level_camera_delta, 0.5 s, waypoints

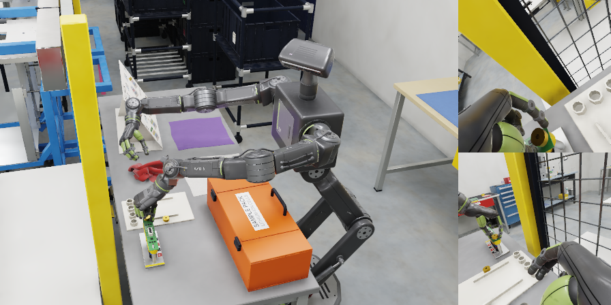R -310 1115 1653, 54 66 -52, -61 -12 -78, 40, tips 15 19 125, 24 74 125, 7 74 125, -10 40 66, -22 39 59. L -247 1161 1338, 0 100 1, 96 -1 29, 5, tips -1 -32 124, 31 -59 126, 7 -45 69, -10 -42 61, -21 -41 56. Base. Camera 1257, 2 55 83, 100 -3 0

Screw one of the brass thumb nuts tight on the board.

R500500500500500500501t500500500m500500500r500500500l500500499 L500499501500500500508t516503500i485497500m500500500r500500501l500500500 B500500500
